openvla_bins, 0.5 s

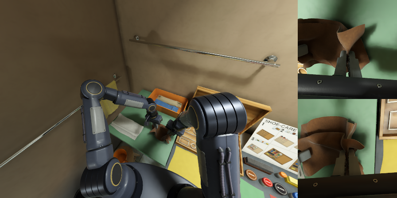R 146 242 708, -22 59 78, 84 52 -16, 5. L 54 207 745, 22 77 60, -84 -17 52, 4. Base. Head 15 45. Camera 736, 0 -70 -71

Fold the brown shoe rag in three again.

129 146 135 128 128 128 0 123 144 138 137 117 139 0 128 128 128 128 128
